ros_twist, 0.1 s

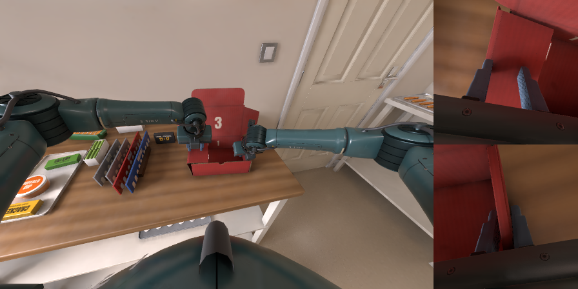R 553 -120 25, 53 0 -85, 11 -99 6, 16. L 523 83 88, 35 10 -93, 12 -99 -7, 36. Base. Head 0 42. Camera 104 -1 476, 75 0 -66, 0 -100 0

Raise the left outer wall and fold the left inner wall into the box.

right_twist: {linear: {x: 0.018, y: -0.015, z: 0.032}, angular: {x: 0.01, y: 0.07, z: -0.01}}
right_gripper: {position: 0.015}
left_twist: {linear: {x: -0.016, y: -0.032, z: 0.187}, angular: {x: -0.05, y: 0.67, z: 0.04}}
left_gripper: {position: 0.026}
cmd_vel: {linear: {x: 0.000, y: 0.000}, angular: {z: 0.00}}
head: {pan: 0.00, tilt: 0.00}
